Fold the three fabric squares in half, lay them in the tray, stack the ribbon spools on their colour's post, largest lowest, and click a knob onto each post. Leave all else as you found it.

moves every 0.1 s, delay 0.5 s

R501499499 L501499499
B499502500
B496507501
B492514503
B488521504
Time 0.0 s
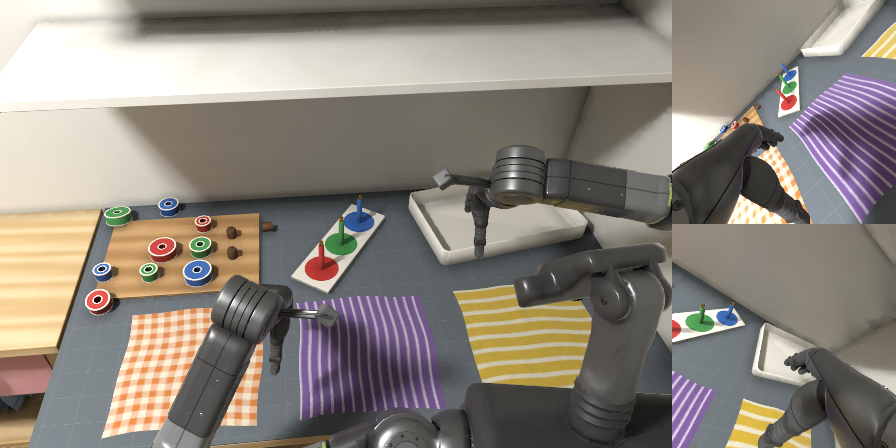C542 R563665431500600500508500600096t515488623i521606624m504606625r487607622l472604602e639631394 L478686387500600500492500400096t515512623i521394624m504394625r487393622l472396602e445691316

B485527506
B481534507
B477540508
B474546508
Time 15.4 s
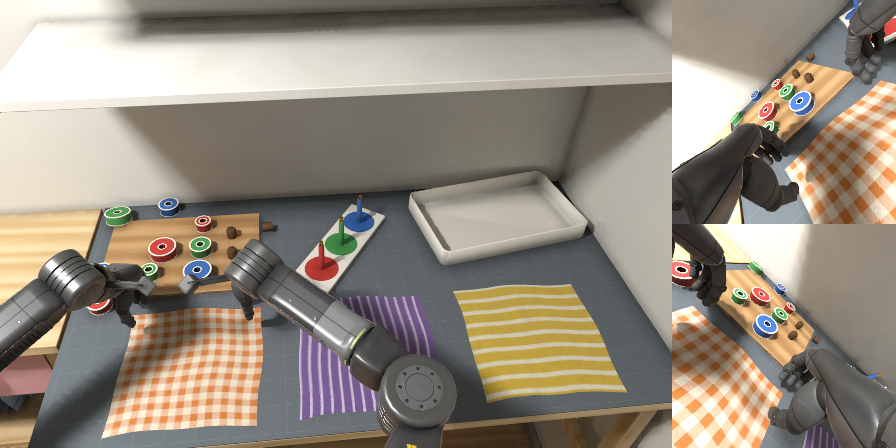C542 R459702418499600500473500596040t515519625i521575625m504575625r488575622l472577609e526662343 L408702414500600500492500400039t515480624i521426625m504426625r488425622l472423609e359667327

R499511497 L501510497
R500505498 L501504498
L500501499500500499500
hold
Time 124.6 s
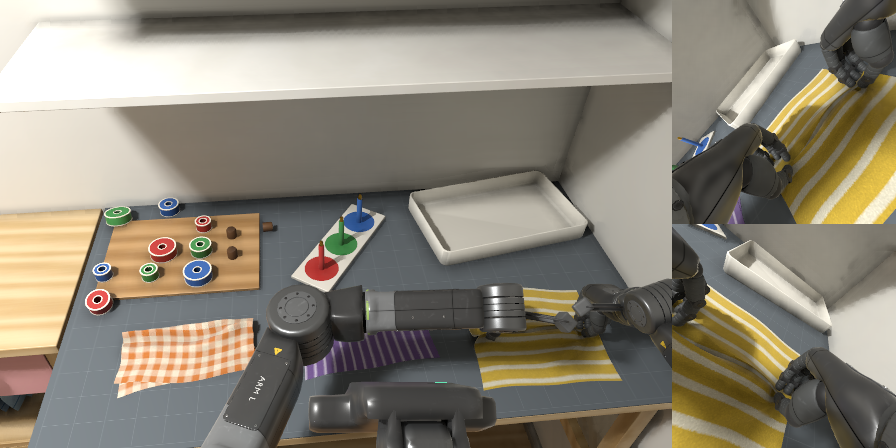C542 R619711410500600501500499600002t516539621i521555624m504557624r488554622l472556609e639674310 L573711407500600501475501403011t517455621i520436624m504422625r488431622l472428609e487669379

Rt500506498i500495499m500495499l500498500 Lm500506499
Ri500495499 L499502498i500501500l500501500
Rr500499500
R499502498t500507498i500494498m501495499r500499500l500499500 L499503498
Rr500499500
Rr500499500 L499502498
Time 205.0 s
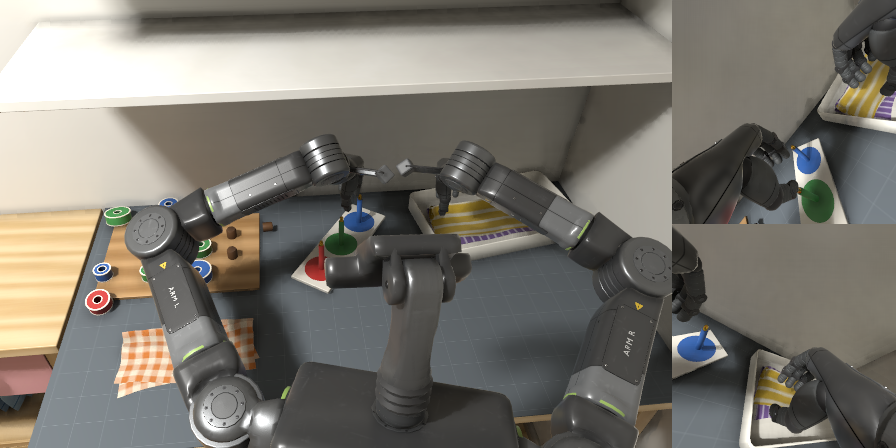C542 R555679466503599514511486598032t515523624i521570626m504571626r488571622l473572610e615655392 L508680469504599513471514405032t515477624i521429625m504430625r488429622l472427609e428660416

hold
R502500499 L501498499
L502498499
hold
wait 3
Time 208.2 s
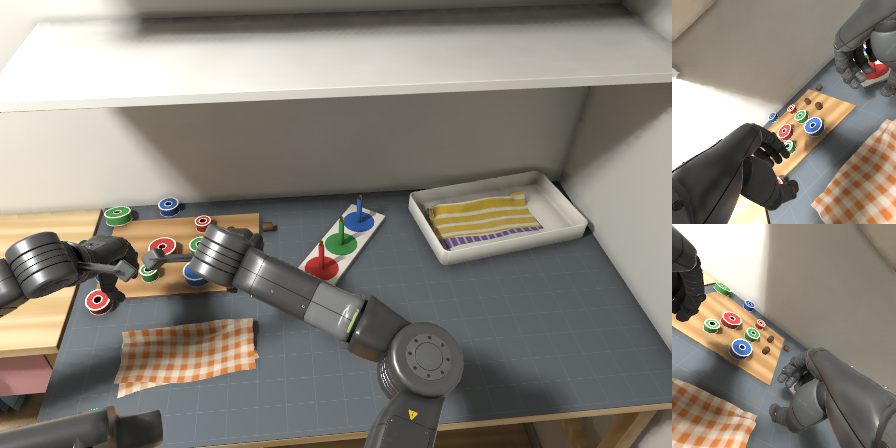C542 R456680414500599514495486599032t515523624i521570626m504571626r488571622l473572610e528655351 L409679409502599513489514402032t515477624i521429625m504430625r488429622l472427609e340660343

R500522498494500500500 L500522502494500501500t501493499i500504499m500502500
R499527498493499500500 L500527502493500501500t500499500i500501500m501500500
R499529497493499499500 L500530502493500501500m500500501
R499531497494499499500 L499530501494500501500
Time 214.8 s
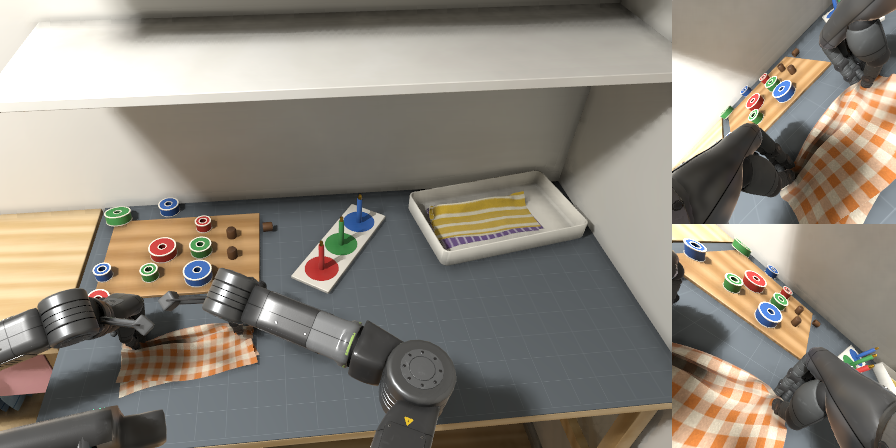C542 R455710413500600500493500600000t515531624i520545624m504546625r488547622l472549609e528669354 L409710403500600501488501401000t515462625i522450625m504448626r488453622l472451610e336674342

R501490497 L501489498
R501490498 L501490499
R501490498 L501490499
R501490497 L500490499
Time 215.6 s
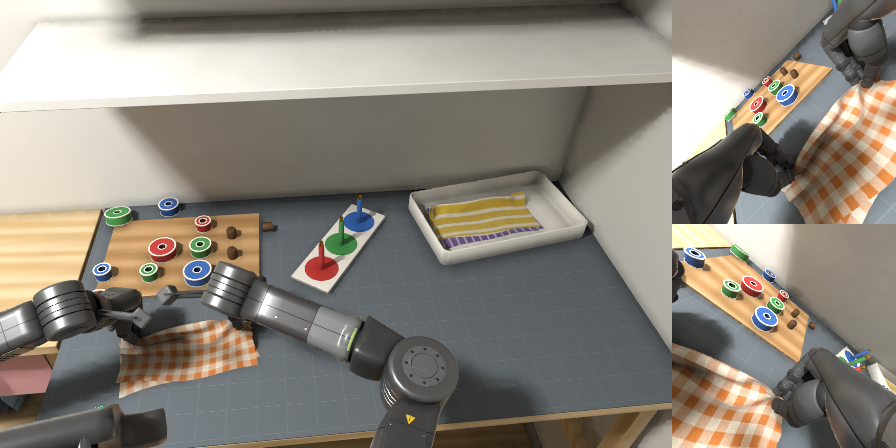C542 R455705412500600500494500600000t515531624i521545624m504546625r488547622l472549609e529667354 L409705402500600500488500401000t515462625i522450625m505450625r488453622l472451610e337671342

hold
hold
hold
hold
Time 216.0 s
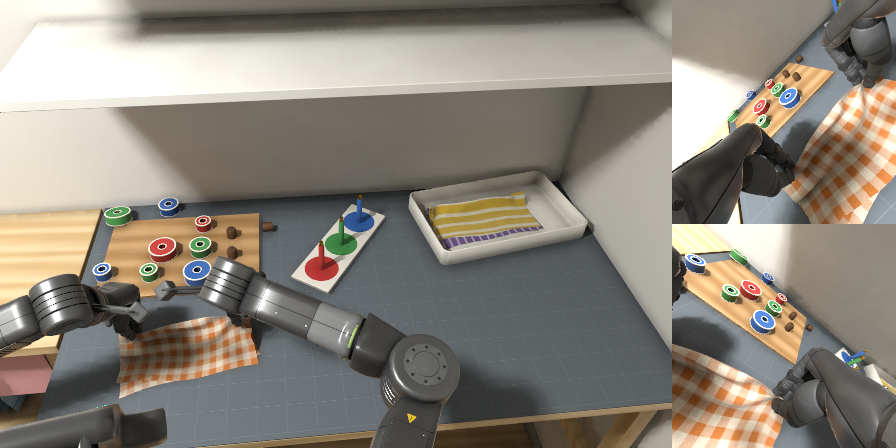C542 R455702411500600500494500600000t515531624i521545624m504546625r488547622l472549609e529665353 L409702402500600500488500401000t515462625i522450625m505450625r488453622l472451610e337670342

R501495497 L501494497
R501490495501500500500 L501489496501499500500
R502483493503500501500 L502482494502499500500
R503478491504500501500 L503478492503499500500
R504475492504500500500 L504476492504500500500e501488499
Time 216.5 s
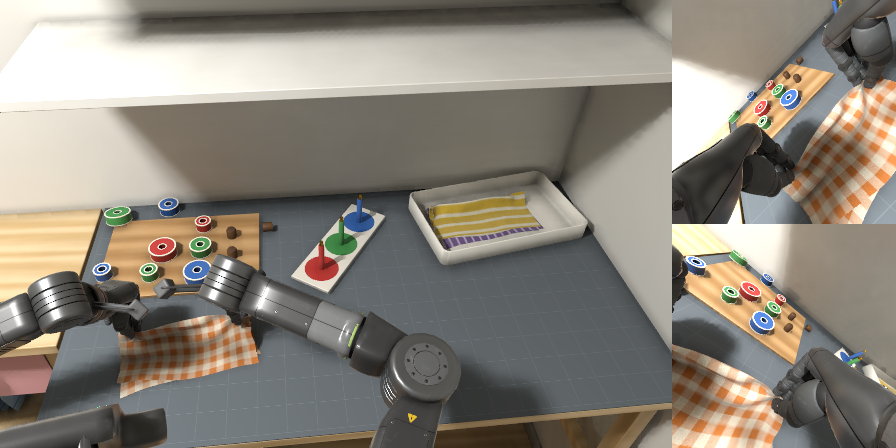C542 R456701411500600500494500600000t515531624i521545624m504546625r488547622l472549609e529665353 L409701402500600500488500401000t515462625i522450625m505450625r488453622l472451610e337670342

R505475493503500500500 L504475494504500500500
R505474496504500500500 L505475496504500500500
R507475498504500501500 L507475498504500499500
R510476501505500500500 L510476500504500499500
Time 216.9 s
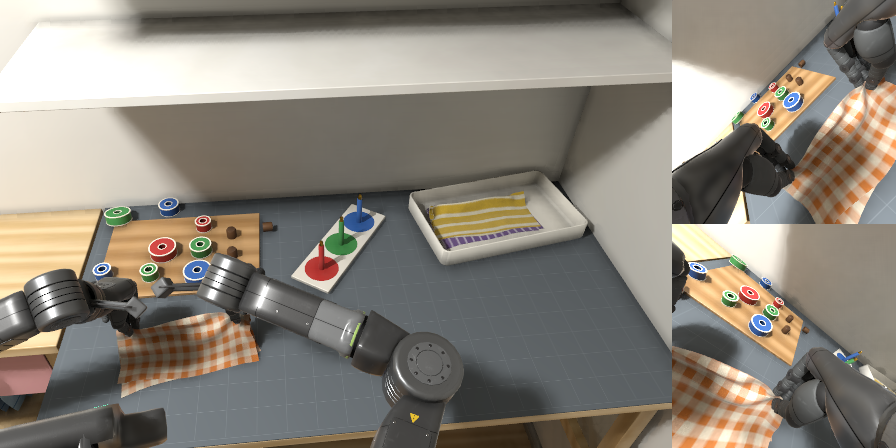C542 R456696409500600503493497600000t515531624i521545624m504546625r488547622l472549609e530662352 L410696400500600503489503401000t515462625i522450625m505450625r488453622l472451610e337668342

R513478503505499500500 L513477501505500499500
R515479504505499500500 L516479501505500500500
R517480505504499501500 L517481502505500500500
R518481505504500501500 L518482502504500500500
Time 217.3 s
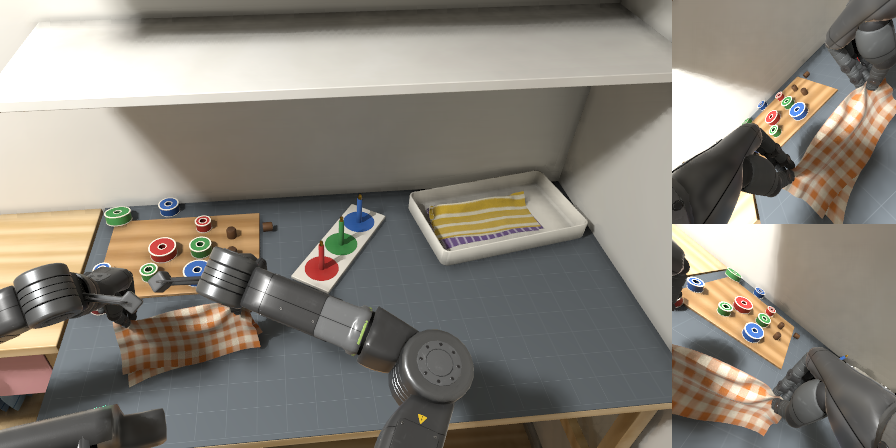C542 R458687408499600508494492599000t515532624i521545624m504546625r488547622l472549609e532658351 L412687399501600508489508401000t515462625i522450625m505450625r488453622l472451610e338663342

R519483506504500501500 L519483503504500500500
R519484506505499500500 L520484503504500500500e516488507
R520487507504499500500 L521486503504500499500
R522489508504499500500 L522489504504500499500
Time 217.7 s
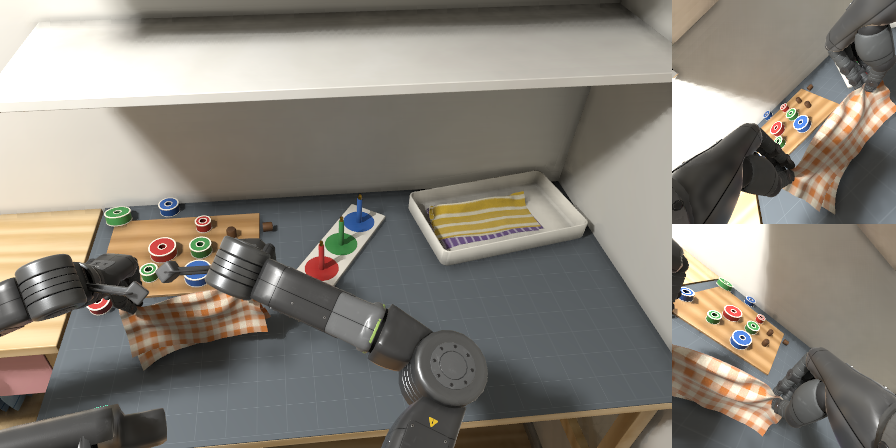C542 R463679410499599514493486599000t515532624i521545624m504546625r488547622l472549609e536656348 L417679400501599514489514402000t515462625i522450625m505450625r488453622l472451610e342660345

R522492509503500501500 L523492504504500499500
R523494510503500500500 L524493506504500500500
R522494511503499500500 L524494506503500500500
R522494511503499500500 L523495506503500500500
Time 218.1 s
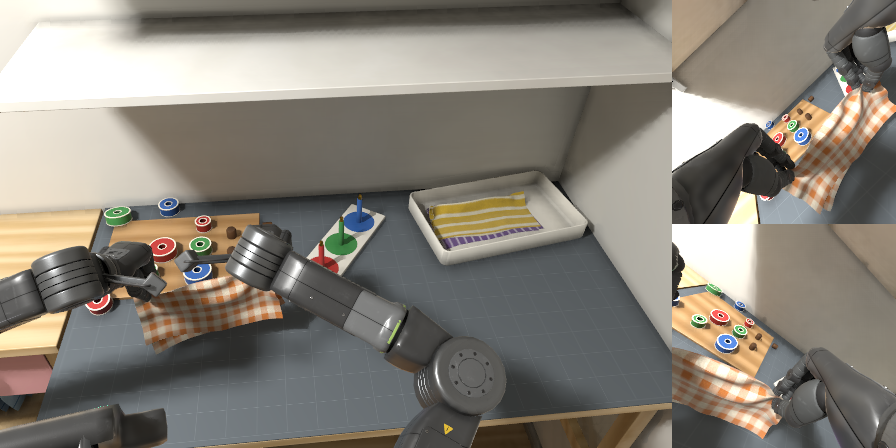C542 R470673413498598520492480598000t515532624i521545624m504546625r488547622l472549609e541655345 L424673402502598519489519402000t515462625i522450625m505450625r488453622l472451610e348655347

R522495511503499501500 L523495506503500499500
R522496511503500500500 L523495507503500499500
R521496511503500500500 L522496508503499500500
R521496512503500500500 L522497508
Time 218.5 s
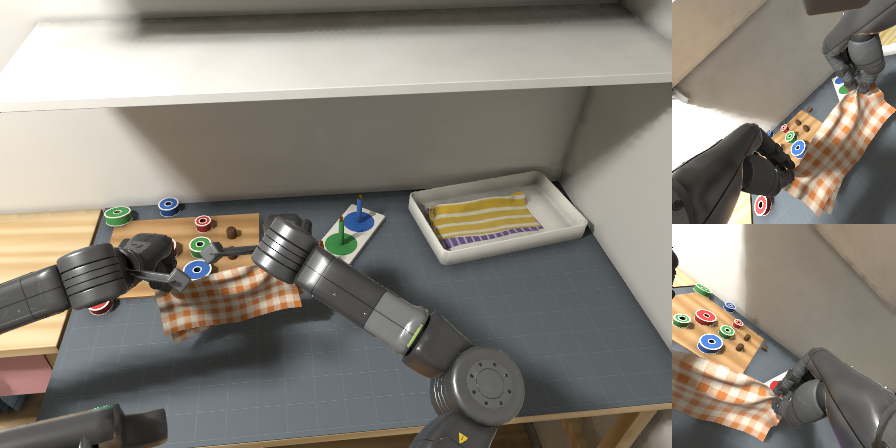C542 R478671417498597523491477597000t515532624i521545624m504546625r488547622l472549609e546656343 L433671404502597523490523403000t515462625i522450625m505450625r488453622l472451610e356653351

R521496512 L522496508502499500500e522496505
R521496512502499500500 L523496509502500499500e522495504
R520496512502499500500 L522496509503500499500
R520497513 L522497509
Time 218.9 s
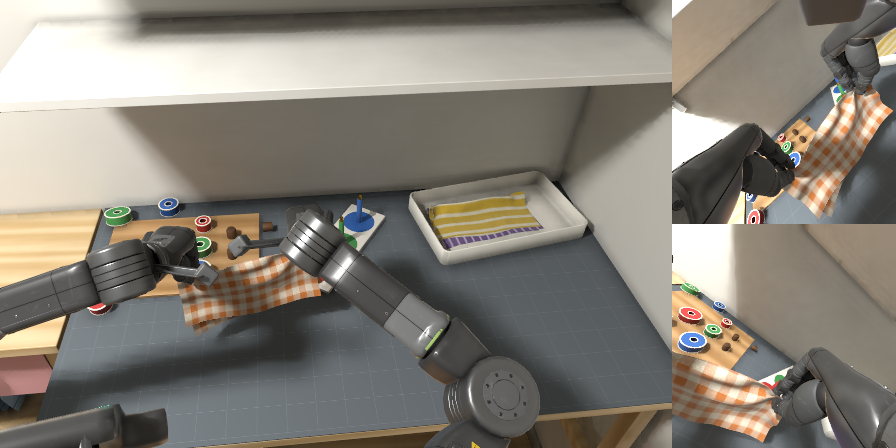C542 R487669422498596527491473596000t515532624i521546624m504546625r488547622l472549609e549658340 L442669407503596526490526404000t515462625i522450625m505450625r488453622l472451610e364652354

R520498513501500500500 L521498509
R520498514501500500500 L522498509501500500500
R520498513501499500500 L522498510
R520498513 L522498509502499500500
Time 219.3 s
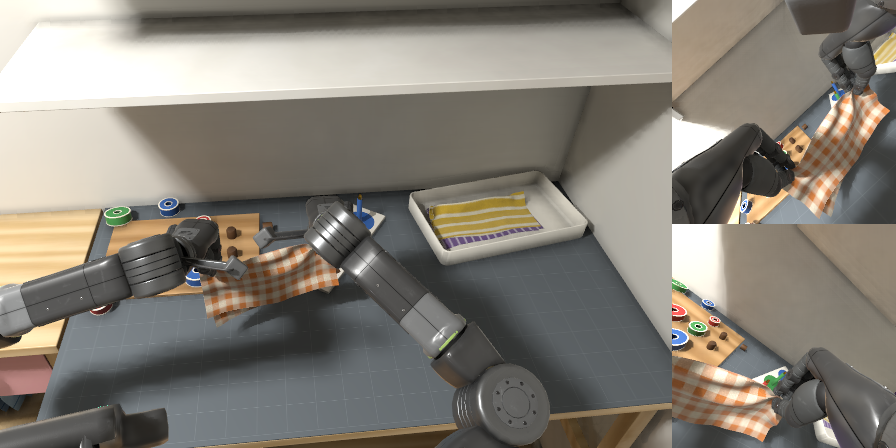C542 R495668427497596529490471595000t515532624i521546624m504546625r488547622l472549609e552659338 L451668411503596529491529405000t515462625i522450625m505450625r488453622l472451610e373650355

R519498512 L520498509
R515498510501500500500 L516499507
R510497507 L510498505
R504498503 L505499502500500499500
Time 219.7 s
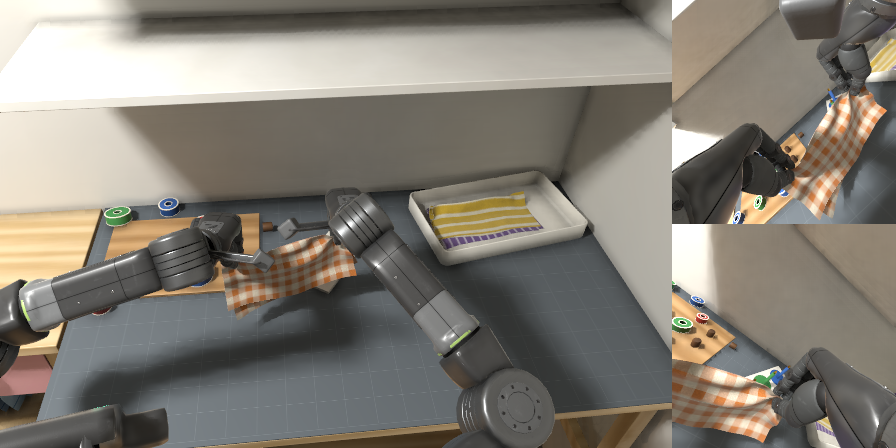C542 R503668432497595530489470595000t515532624i521546624m504546625r488547622l472549609e553660338 L460668415502595530491530405000t515462625i522450625m505450625r488453622l472451610e382650356

hold
hold
R499498499
hold
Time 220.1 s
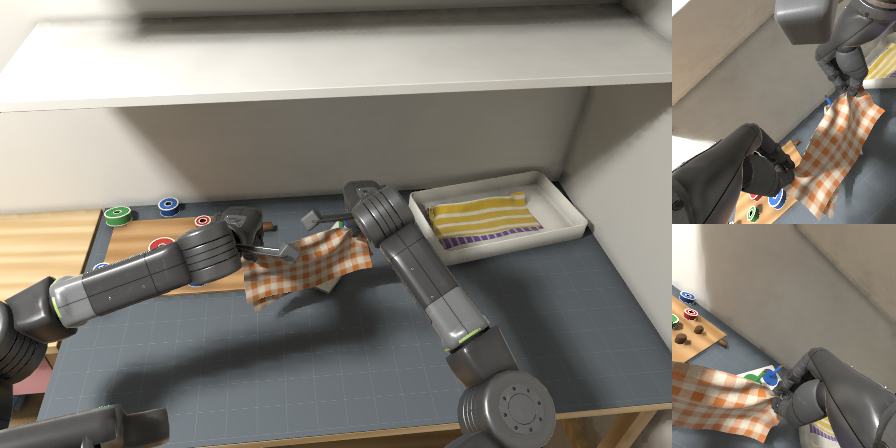C542 R510668437496595530489469595000t515532624i521546624m504546625r488547622l472549609e553661338 L466668418502595531492531405000t515462625i522450625m505450625r488453622l472451610e389650357

hold
L498498499
R497498499 L497498499
hold
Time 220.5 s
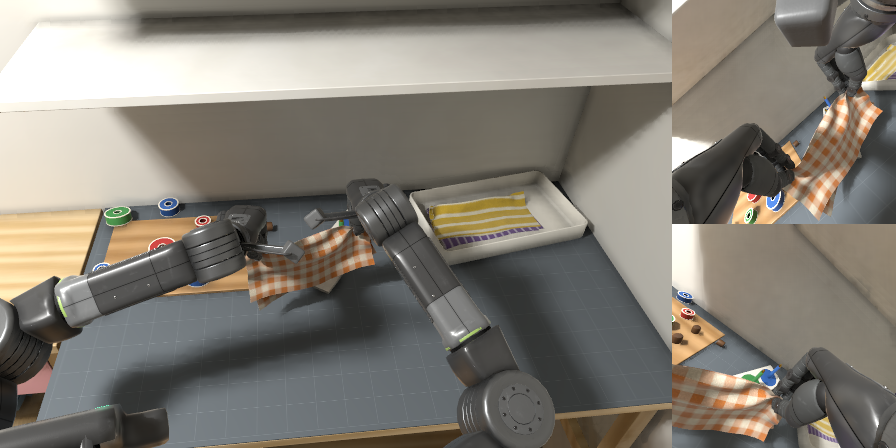C542 R510668437496595531489469594000t515532624i521546624m504546625r488547622l472549609e553661338 L467668419503595531492531405000t515462625i522450625m505450625r488453622l472451610e390650357

hold
hold
hold
hold
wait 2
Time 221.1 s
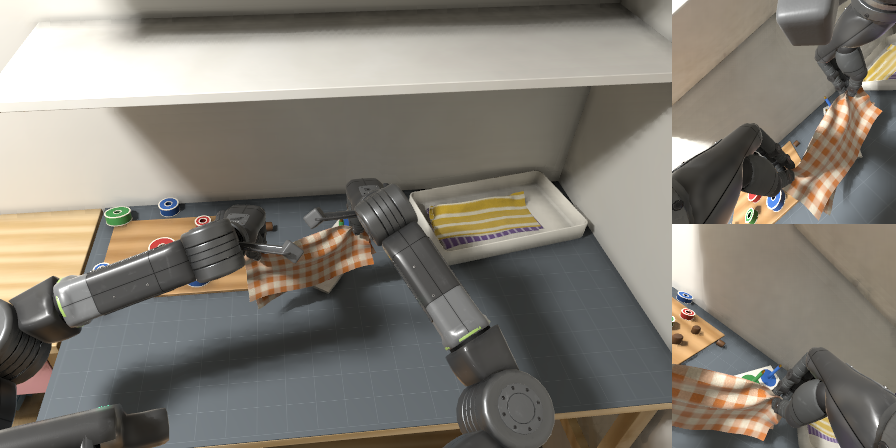C542 R510668437496595531489469594000t515532624i521546624m504546625r488547622l472549609e553661338 L467668419503595531492531405000t515462625i522450625m505450625r488453622l472451610e390650357

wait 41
B502498499
B508492497
B516484494
B524475491
B530468488
L502500500 B536462486
B541457484
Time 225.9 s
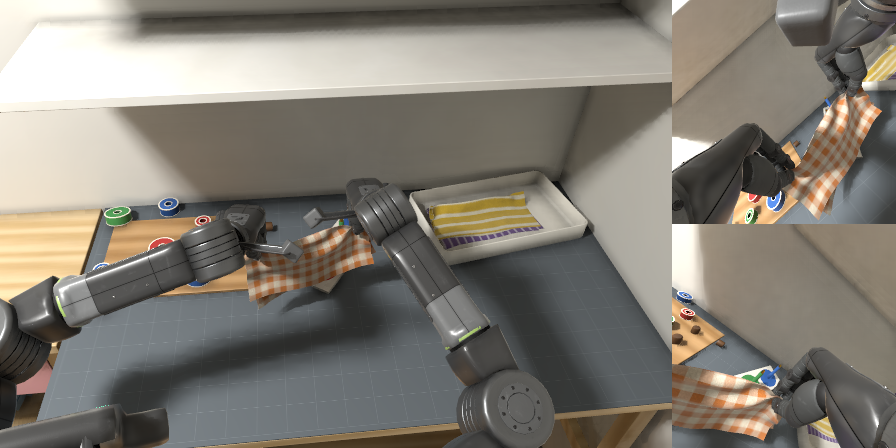C542 R511667438497595531489469594000t515532624i521546624m504546625r488547622l472549609e554661339 L468667419503595531491531405000t515462625i522450625m505450625r488453622l472451610e391650358

B545453482
B547450481
B549449480
R499497498 B549448481
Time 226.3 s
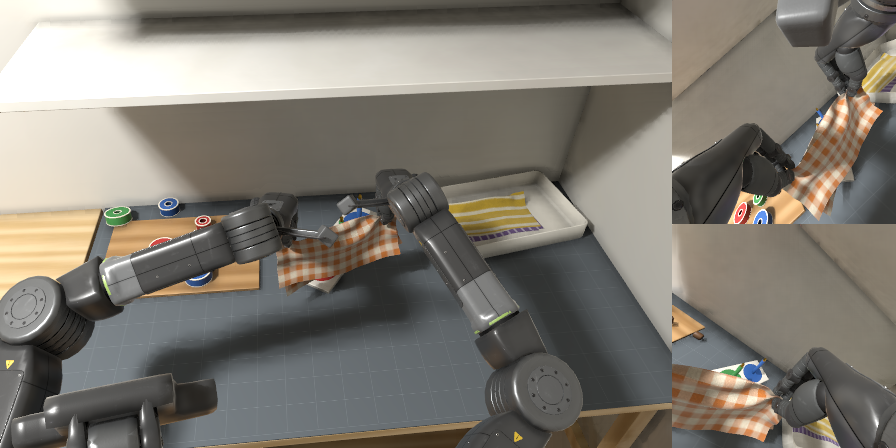C542 R529668447498595531492469595000t515532624i521546624m504546625r488547622l472549609e569661347 L486668430504595530488531405000t515462625i522450625m505450625r488453622l472451610e407650371

B549449481
B546451482
B543455482
B538460484
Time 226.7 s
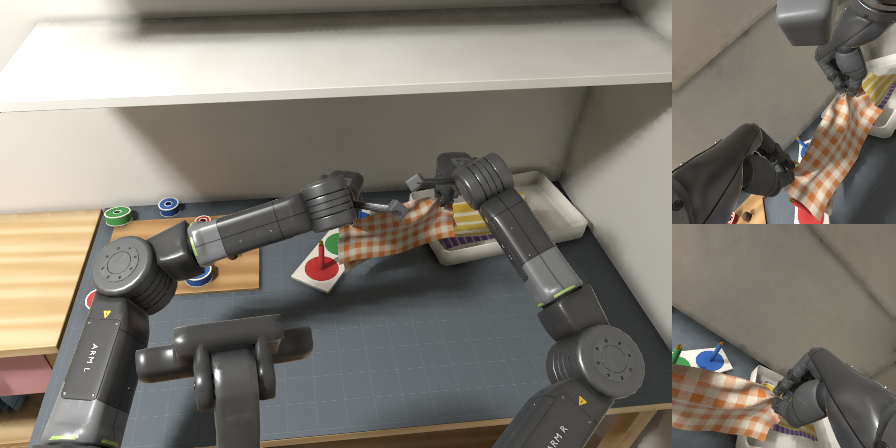C542 R560668461499595531497469595000t515532624i521546624m504546625r488547622l472549609e594661358 L516668447505595530483531406000t515462625i522450625m505450625r488453622l472451610e434650391

B534465487
B527472490
B520479492
B512487495
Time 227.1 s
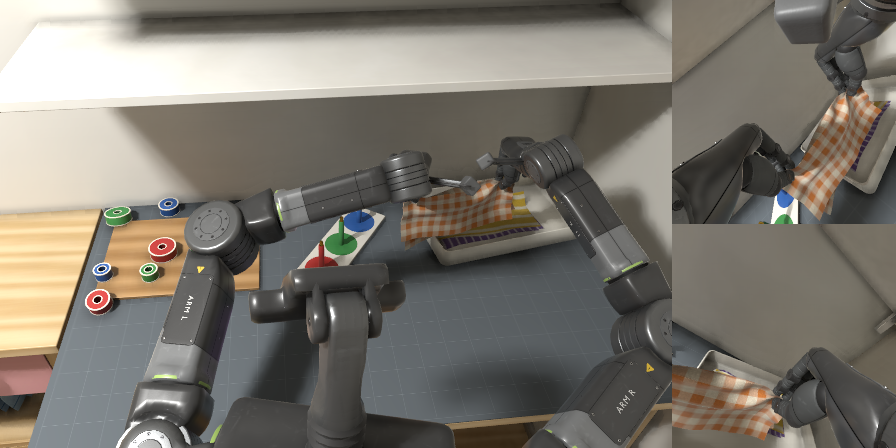C542 R592668473500595531502469595000t515532624i521546624m504546625r488547622l472549609e620661369 L547668461507595530478530407000t515462625i522450625m505450625r488453622l472451610e461650410

hold
hold
hold
hold
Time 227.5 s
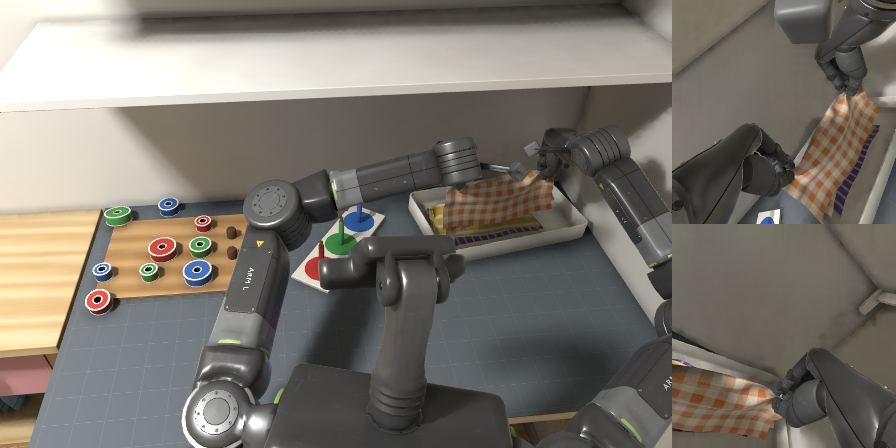C542 R611668480501595531505469595000t515532624i521546624m504546625r488547622l472549609e636661375 L566668469508595530475531408000t515462625i522450625m505450625r488453622l472451610e478650421

hold
hold
hold
hold
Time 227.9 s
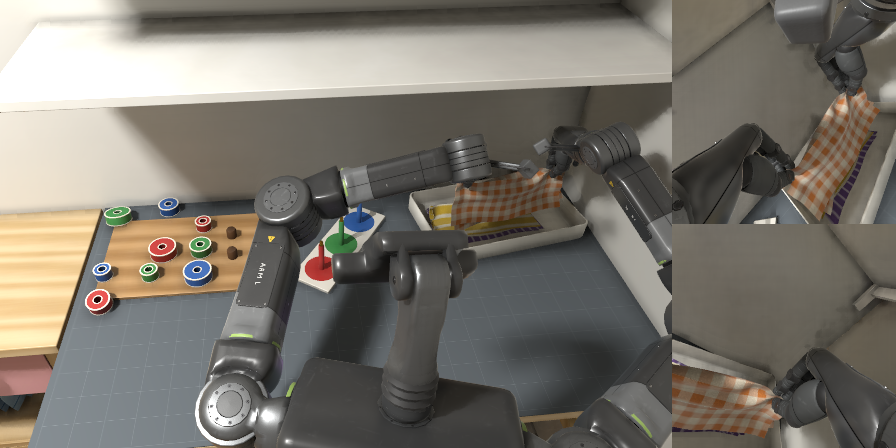C542 R612667480502595531505469595000t515532624i521546624m504546625r488547622l472549609e638660375 L567667469508595530475531408000t515462625i522450625m505450625r488453622l472451610e480650422

R499498499
R499499499 L499499499
hold
hold
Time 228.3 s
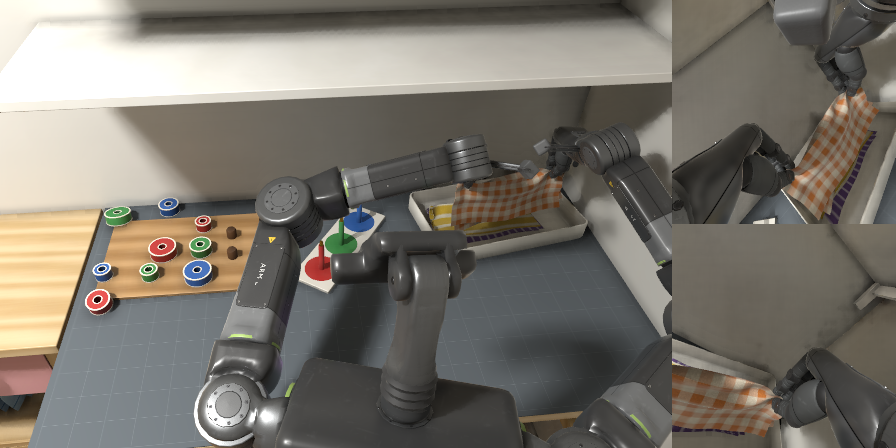C542 R613668480502595531506469595000t515532624i521546624m504546625r488547622l472549609e638661375 L567668470508595530475531408000t515462625i522450625m505450625r488453622l472451610e481650422

hold
hold
hold
hold
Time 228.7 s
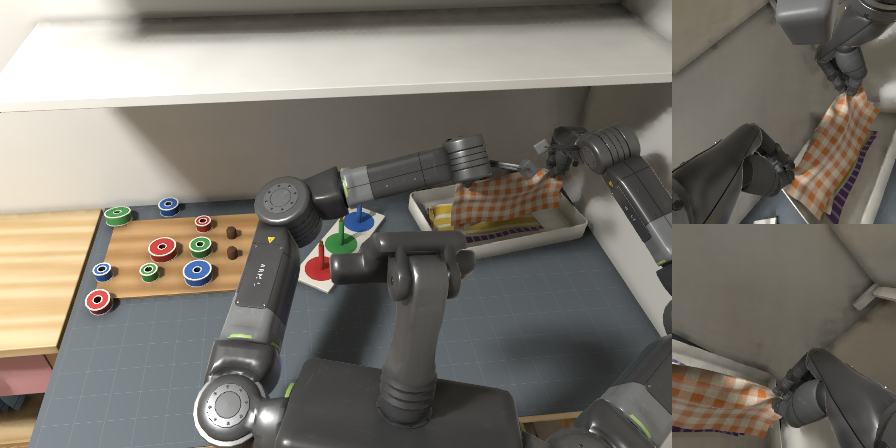C542 R613668480502595531506469595000t515532624i521546624m504546625r488547622l472549609e638661375 L567668470508595530475531408000t515462625i522450625m505450625r488453622l472451610e481650422

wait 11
R499499499 L499499499
R500502499499500500500 L500502498499499500500
R501505500498500500500 L502505497498498500500
R502510500496500500500 L504509496496496501500
R502513501495500500500 L505512496495496501500
R502515500495500500500 L504515496495496501500
R502515500496500500500 L502516498496497501500
R500516500497500500500 L500516500497498501500
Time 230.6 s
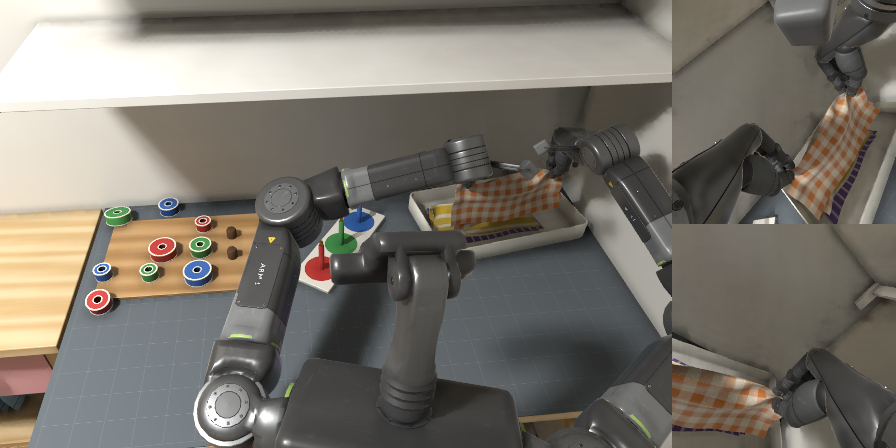C542 R613669480502595530506470595000t515532624i521546624m504546625r488547622l472549609e638661375 L568669469508596529476530407000t515462625i522450625m505450625r488453622l472451610e481651422

R499516500497500500500 L499516501497499501500
R498516501 L497516503
R498516502498500500500 L497516505498500500500
R498516503 L497515506498500500500
